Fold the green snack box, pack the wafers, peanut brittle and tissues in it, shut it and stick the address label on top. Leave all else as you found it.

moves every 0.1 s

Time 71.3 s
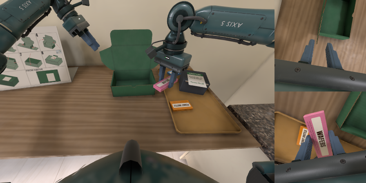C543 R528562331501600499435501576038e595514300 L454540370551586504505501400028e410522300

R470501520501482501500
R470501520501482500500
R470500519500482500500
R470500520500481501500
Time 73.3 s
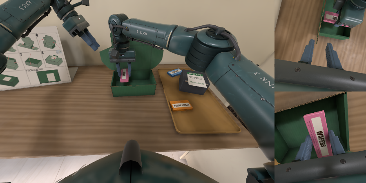C543 R485573357500600500400500494038e545523313 L454540370551586504505501400028e410522301

R501543498500498500500
R501537499500499500500
R500528499
R500519500500500500512
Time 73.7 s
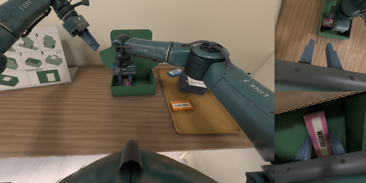C543 R486587357500600500400500493038e547531314 L454540370551586504505501400028e410522300

R500510500
hold
hold
hold
hold
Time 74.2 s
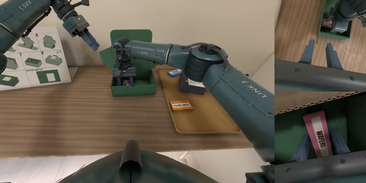C543 R486589357500600500400500493050e547532314 L454540370551586504505501400028e410522300

R500477500
R500455500
R501448499e496471495
R505454497500502500518
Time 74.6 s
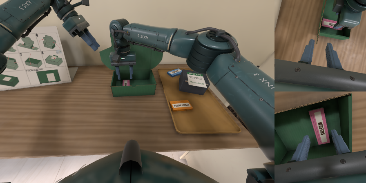C543 R486571356500600500400500493050e546524313 L454540370551586504505501400028e410522300

R516467494500508500500 L500500500
R526480491500514499500
R530490488500517500500
R530496486500518500500
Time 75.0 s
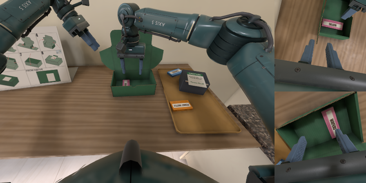C543 R497563352500600500401500515068e557518312 L454540370551586504505501400028e410522300

R530499486500518500500
R528499486499518500500
R526499486499518500500
R525500486500519499500
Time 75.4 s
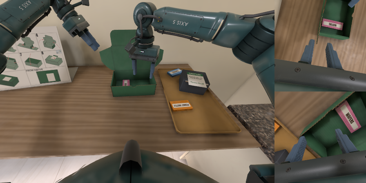C543 R509562345500600500409500542068e573516310 L454540370551586504505501400028e410522300

R525500486500519499500
R525500486500518500500
R526500486500518500500
R526500485499518499500e525495488
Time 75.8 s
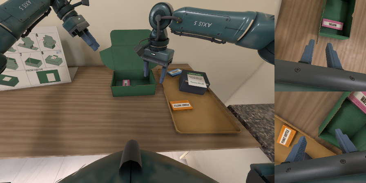C543 R520562339500600500425500566068e585516306 L454540370551586504505501400028e410522300

R525500485499518499500
R524500486500518500500
R525500486500519500500
R525500485500519500500
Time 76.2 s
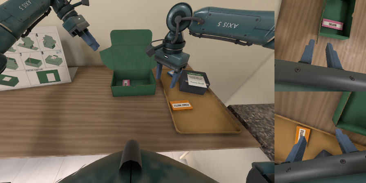C543 R531562332500600500446500584068e596514300 L454540370551586503505501400028e410522300

R525500485500518500500
R525500486500518500500
R525499486500518499500
R525499486500518499500
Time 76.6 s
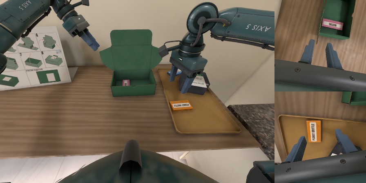C543 R542562326500600500472500596068e607515292 L454540370551586504505501400028e410522300

R525500486499518500500
R524500486499517500500e519501480
R514500492500510499500
R504500497
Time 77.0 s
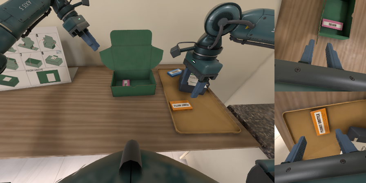C543 R550563321500600500491500600068e614516285 L454540370551586504505501400028e409522301

R500500500500500500500
hold
R500504500500500500497
R500523501
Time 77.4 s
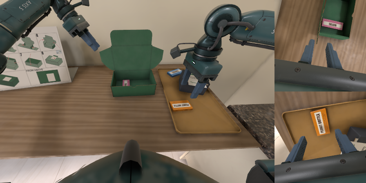C543 R550564321500600500491500600065e615517285 L454541370551586504505501400028e410522300

R501542502500499500497
R501546501500499500497
R500542500500499500497
R499534500500499501497
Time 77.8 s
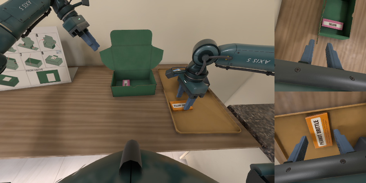C543 R551584322501600500490500599059e616524286 L454541370551586504505501400028e410522300

R500525500500500501497e499507502
R500513500500500500497
R500504500500500500497
R500500500500500500497
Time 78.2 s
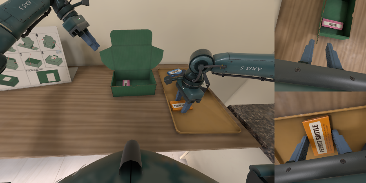C543 R551589322500600499490501599053e616526287 L454540370551586504505501400028e410522300

R500499500500500500497
R500500500500500500497
R500500500500500500497
R500500500500500500497
hold
R500500500500500500497
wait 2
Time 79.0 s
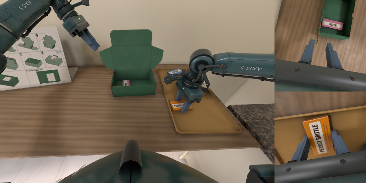C543 R551589322500600499490501599049e616526287 L454540370551586504505501400028e410522300

R500478500
R500456501
R500448501
R499451501500498499500e495480498
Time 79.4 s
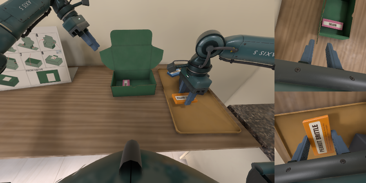C543 R551573322500600500490500599049e616521285 L454540370551586504505501400028e410522300

R493464506500492500500e490482504
R487477512500486500500
R485489515500483500500
R484498515500483500500
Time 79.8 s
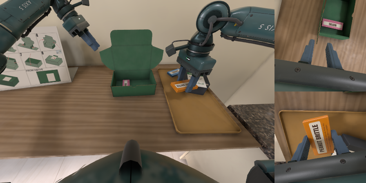C543 R546562326500600500472500596049e610515289 L454540370551586504505501400028e410522300

R484501515500482500500
R484500515500482500500
R484500514500482500500
R484501514500482500500
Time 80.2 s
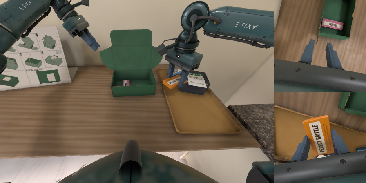C543 R539562333501600500447501585049e603515296 L454541370551586504505501400028e410522300

R485501515500482501500
R485500515500482501500
R484500515500483500500
R483501515500483500500e481497510
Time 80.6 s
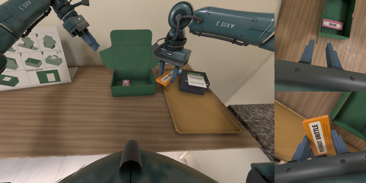C543 R532562339500600499426501567049e595516301 L454540370551586504505501400028e409522300

R484500514500482500500e482498509
R485500514500482500500
R484501515500482500500
R483501515500482501500
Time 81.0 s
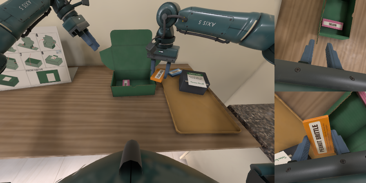C543 R525562346501600499410501544049e587516306 L454540370551586504505501400028e410522300

R483500514500482501500
R482500514500482500500
R480501514500482500500
R477502514501482500500
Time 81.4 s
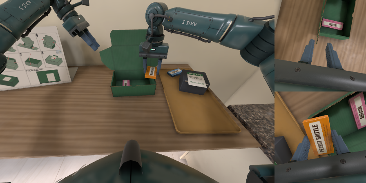C543 R517563352500600499402501517049e577518310 L454540370551586504505501400028e410522300

R473503514501483500500
R471504512500484500500
R478508510500489501500
R488510507500494501500
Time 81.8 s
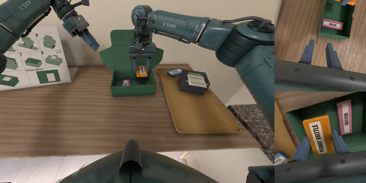C543 R506565358500600499400500495049e564520312 L454540370551586504505501400028e410522300

R496507504
R499503501
R500500500501500500500
hold
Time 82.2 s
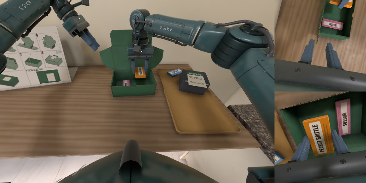C543 R505567359500600500400500492049e563521313 L454540370551586504505501400028e410522300

R501503500
R501519499
R500535498
R500541498
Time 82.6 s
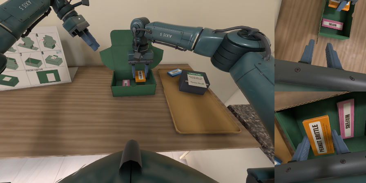C543 R505575358500600500400500493049e564525314 L454540370551586504505501400028e410522300

R500538499
R500528500
R500519500500500500511
R500509500
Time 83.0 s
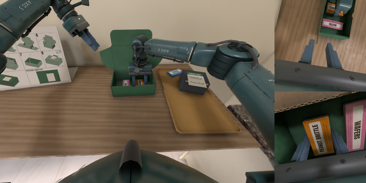C543 R505588358500600500400500493053e565531314 L454540370551586504505501400028e410522300

R500502500
hold
hold
R500500500
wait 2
R500478500e500487498
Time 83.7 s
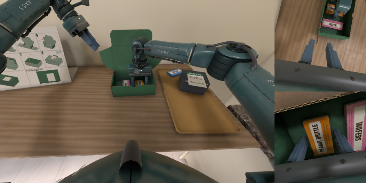C543 R505588358500600500400500493060e565532314 L454540370551586504505501400028e410522300

R501456499e498475497
R501448498500501500500
R504454497500502500510
R516466494502506500500
